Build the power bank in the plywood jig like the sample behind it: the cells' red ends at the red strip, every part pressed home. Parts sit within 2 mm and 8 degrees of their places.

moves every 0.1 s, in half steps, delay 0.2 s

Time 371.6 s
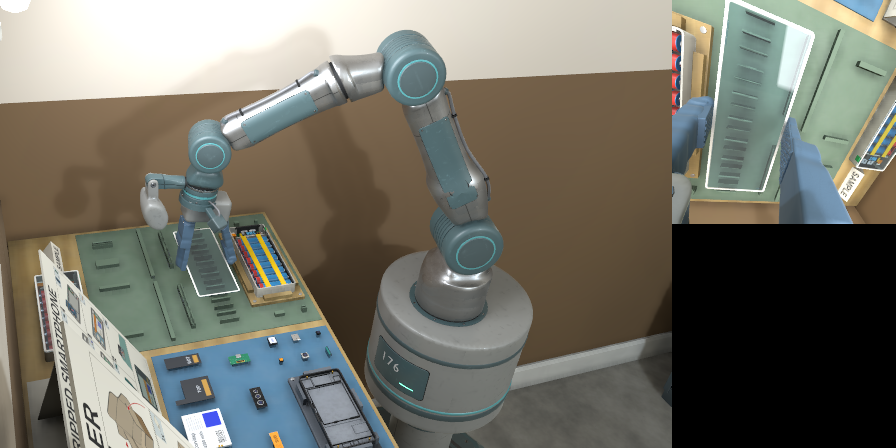C533 R457724547486599493409484462078e550617567

R573506554
R557504541
R539502527
R527500518
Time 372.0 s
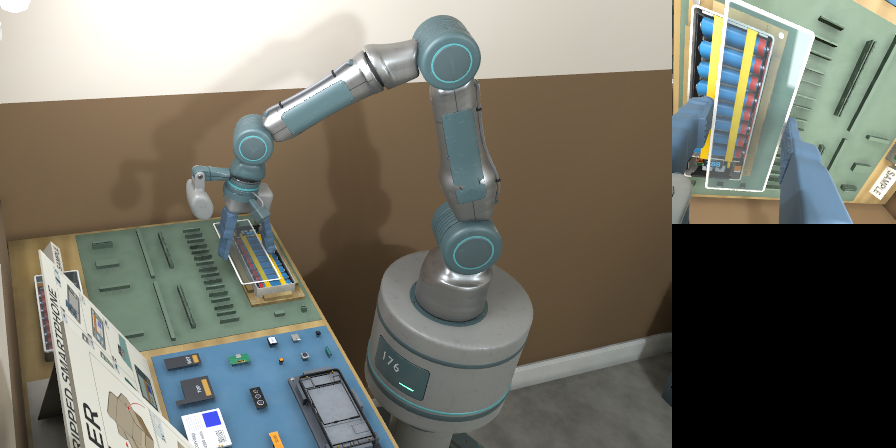C533 R474725560486599493409484462078e564611573

R516502509501500498500
R507502503
R502500501
hold
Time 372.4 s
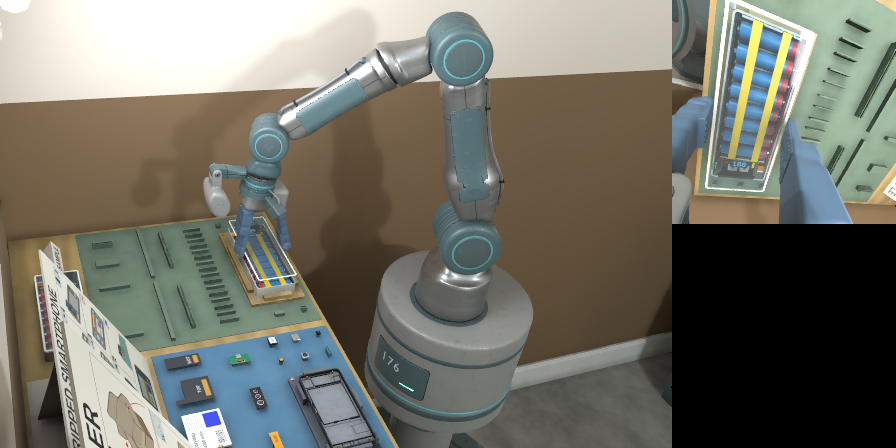C533 R481726564487599494409485462078e569610574

hold
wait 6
R502506501
R502514501
R502512501500502500500
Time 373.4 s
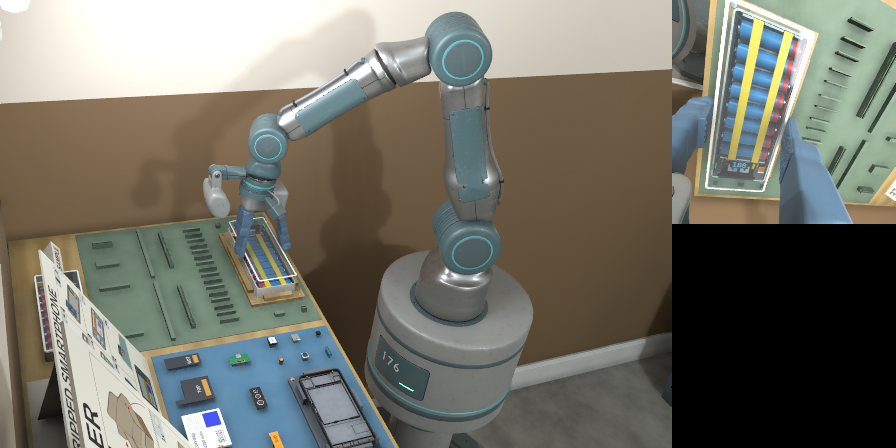C533 R480727564487599494409485462078e568610574

R502506501
R503502499
R503502499
hold
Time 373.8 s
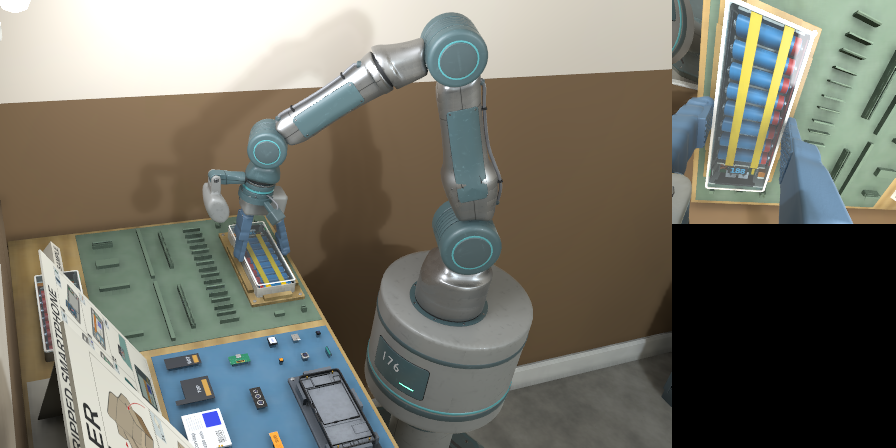C533 R480730564487599494408486463078e566611574

hold
hold
R502498501499500502510
R502498501499500502506
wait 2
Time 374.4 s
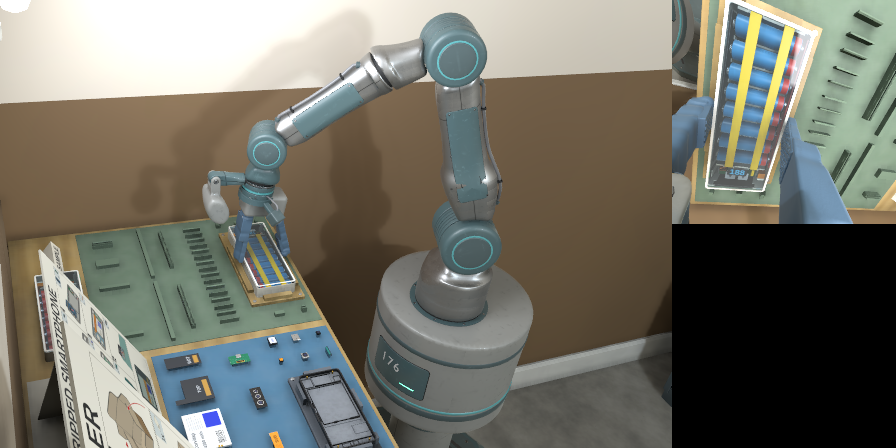C533 R480730564487599494408486463078e566611574

hold
R503496499
R501488498
R500478500
